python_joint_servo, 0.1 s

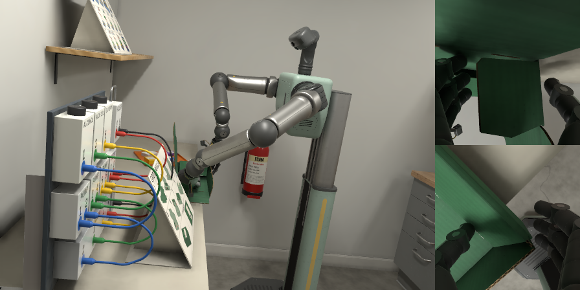R joints 92 12 -123 111 -73 -21 -40, 443 -106 894, 23 -20 -95, -65 -76 0, 72, tips 0 -50 144, 23 40 147, 0 40 147, -23 42 146. L joints 62 47 -100 87 -17 22 -39, 551 85 884, 16 -82 -55, 98 21 -2, 91, tips 0 55 145, 23 -55 146, 0 -53 146, -23 -53 147. Torso joints 830. Base. Camera 578 1816 1451, -9 -97 -21, -99 6 13
right.servo_j([1.600, 0.206, -2.139, 1.935, -1.271, -0.370, -0.698])
right.gripper.move(0.072)
right.move_thumb(0.000, -0.050, 0.144)
right.move_index(0.023, 0.040, 0.147)
right.move_middle(0.000, 0.040, 0.147)
right.move_ring(-0.023, 0.042, 0.146)
left.servo_j([1.084, 0.826, -1.740, 1.515, -0.289, 0.392, -0.679])
left.gripper.move(0.091)
left.move_thumb(0.000, 0.055, 0.145)
left.move_index(0.023, -0.055, 0.146)
left.move_middle(0.000, -0.053, 0.146)
left.move_ring(-0.023, -0.053, 0.147)
torso.move(0.830)
base.move(0.000, 0.000, 0.000)

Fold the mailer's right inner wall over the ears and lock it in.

right.servo_j([1.622, 0.184, -2.110, 1.849, -1.270, -0.165, -0.436])
right.gripper.move(0.091)
right.move_thumb(0.000, -0.063, 0.143)
right.move_index(0.023, 0.045, 0.147)
right.move_middle(0.000, 0.046, 0.146)
right.move_ring(-0.023, 0.046, 0.147)
left.servo_j([1.078, 0.831, -1.750, 1.527, -0.269, 0.362, -0.701])
left.gripper.move(0.092)
left.move_thumb(0.000, 0.056, 0.145)
left.move_index(0.023, -0.048, 0.148)
left.move_middle(0.000, -0.054, 0.146)
left.move_ring(-0.023, -0.054, 0.147)
torso.move(0.825)
